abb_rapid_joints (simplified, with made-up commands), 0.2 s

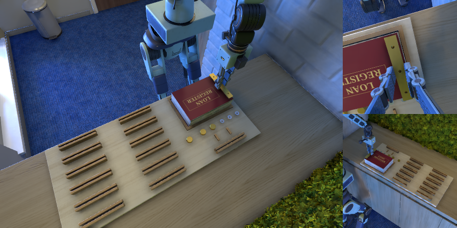R joints -35 24 -43 126 27 39 153, 412 -17 110, 1 0 -100, 1 100 0, 21. Torso joints 389. Base. Camera 716 -445 687, -41 26 -87, 49 87 3
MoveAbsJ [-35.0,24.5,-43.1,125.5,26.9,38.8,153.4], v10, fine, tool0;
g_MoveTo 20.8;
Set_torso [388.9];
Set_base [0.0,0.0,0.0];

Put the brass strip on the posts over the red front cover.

MoveAbsJ [-34.4,25.1,-42.5,125.7,27.7,38.1,152.7], v30, fine, tool0;
g_MoveTo 0.0;
